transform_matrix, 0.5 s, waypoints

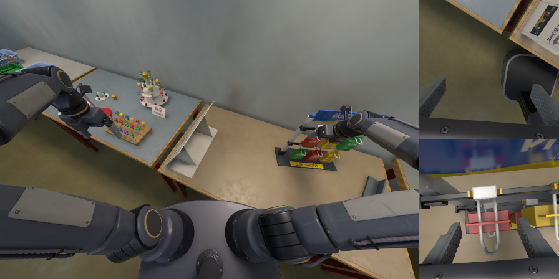R 448 -529 285, 42 -5 -91, -11 -99 1, 72. L 371 410 402, 0 0 -100, 0 -100 0, 110. Base. Head 0 54. Camera 45 -1 829, 58 0 -81, 0 -100 0
right matrix: 0.903 -0.106 0.415 0.448 -0.094 -0.994 -0.049 -0.529 0.418 0.006 -0.908 0.285; gripper: 0.072
left matrix: 1.000 0.000 -0.002 0.371 0.000 -1.000 0.000 0.410 -0.002 0.000 -1.000 0.402; gripper: 0.110
base: 0.000 0.000 0.000
head: 0.002 0.950

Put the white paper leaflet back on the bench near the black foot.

right matrix: 0.910 -0.119 0.397 0.442 -0.133 -0.991 0.008 -0.447 0.393 -0.060 -0.918 0.345; gripper: 0.069
left matrix: 1.000 0.000 -0.002 0.371 0.000 -1.000 0.000 0.411 -0.002 0.000 -1.000 0.402
head: 0.003 0.950
